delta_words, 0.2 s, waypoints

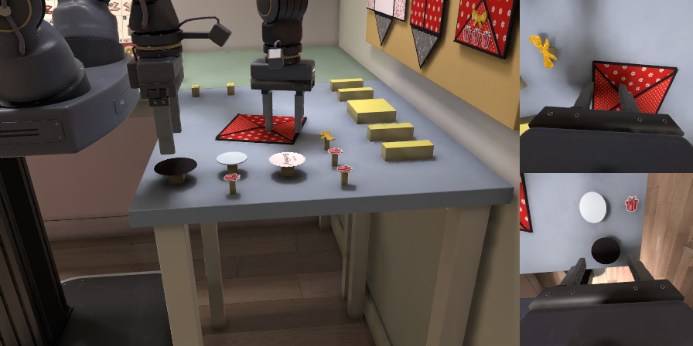R -144 235 641, 0 100 0, 5 0 -100, 78. L 34 290 825, 0 100 1, -96 -1 26, 46. Camera 313, -2 43 90, 100 4 0

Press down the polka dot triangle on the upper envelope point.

R right 0 L down 3 near 4 tipaway 0 close 32
